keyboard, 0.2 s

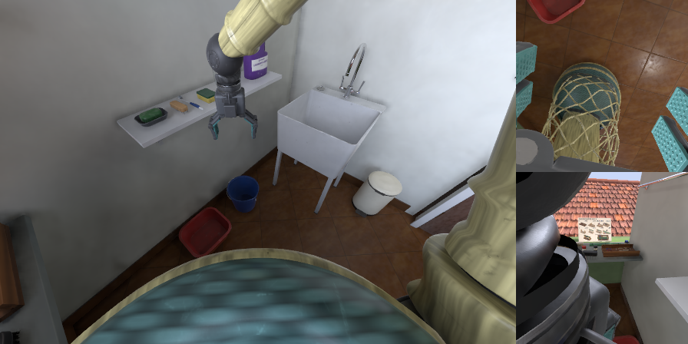R -78 357 478, 0 100 0, 100 0 5, 112. Base. Camera 608, 0 75 66, 100 0 0

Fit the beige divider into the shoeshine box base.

B 1 0 1.4
